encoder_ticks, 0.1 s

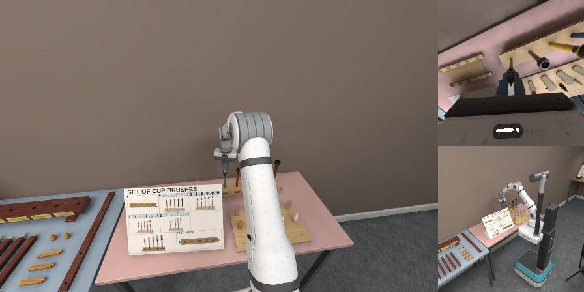R joints 5 42 84 1 55 16, 674 -49 203, -1 1 -100, -37 -93 -1, 11. Torso joints 549. Base. Camera 10 131 819, 81 -18 -56, -22 -98 0
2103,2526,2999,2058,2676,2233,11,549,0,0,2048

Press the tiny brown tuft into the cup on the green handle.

2103,2521,2996,2058,2686,2234,0,549,0,0,2048
